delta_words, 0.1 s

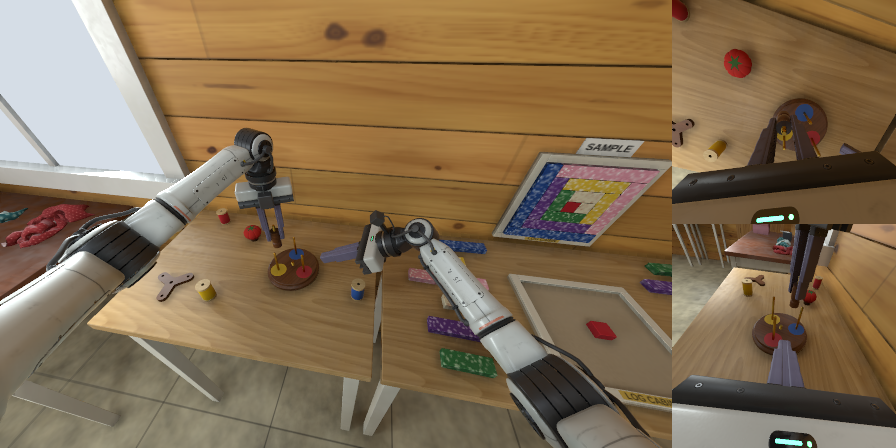R -26 472 421, -82 53 23, 27 -1 96, 0. L -173 441 479, 0 100 1, 97 0 26, 25. Base. Camera 549, 0 64 77, 100 0 0

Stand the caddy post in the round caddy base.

R right 0 L right 31 down 1 near 30 ccw 8 tipright 1 close 6 B500500500
